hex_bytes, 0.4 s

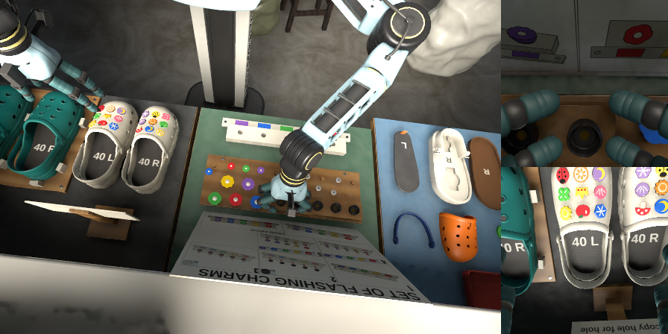R -353 470 328, 0 100 0, 99 0 -15, 112, tips 19 -66 131, 19 66 131, -19 66 131, -19 -66 131. L 125 679 140, -4 94 -34, -99 0 11, 29, tips 19 22 109, 19 -23 109, -19 -23 109, -19 23 109. Base. Camera 710, 6 93 35, 100 -6 0

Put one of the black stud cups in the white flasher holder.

8008008008008008000008008008008008008008008008008008008008007FF811800800800C3F8007D87FF8008257F68008257F68007D87F7800800800
